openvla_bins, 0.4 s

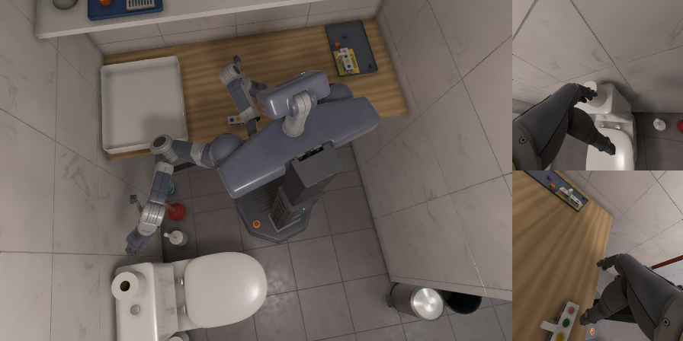R 10 -334 1355, -1 29 96, 100 -6 3, 96, tips 15 -12 123, 24 106 124, 6 106 126, -10 40 66, -21 39 60. L -440 264 1163, 0 29 96, 76 -62 19, 96, tips 15 12 123, 21 -106 124, 4 -106 125, -13 -107 122, -28 -104 102. Base. Camera 2205, 0 -29 -96

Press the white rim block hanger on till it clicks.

133 128 126 128 128 128 255 128 128 128 128 128 128 128 128 128 128 128 128 128 128 128 128 128 128 128 128 128 255 128 128 128 128 128 128 128 128 128 128 128 128 128 128 128 128 128 128
